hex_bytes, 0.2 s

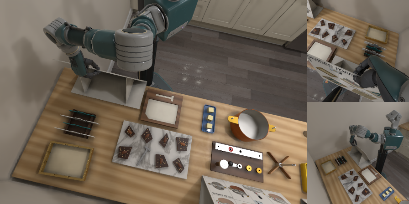R -212 672 401, 45 81 37, -21 49 -84, 0, tips 15 40 124, 23 52 126, 6 53 124, -10 40 60, -21 40 55. Base. Camera 935, 7 93 35, 100 -7 0

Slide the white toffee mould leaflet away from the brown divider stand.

7E97B9839800800800FEA80080080080080080080080080080180C7EE7FC8107E8800800800
